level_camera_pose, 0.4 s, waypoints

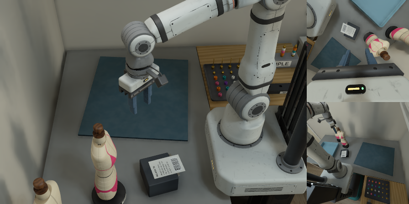R -40 738 749, 0 100 0, -68 0 -73, 45. Base. Camera 1153, 0 70 72, 100 0 0
R490685437500600500432500427045 B500500500

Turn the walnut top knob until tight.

done
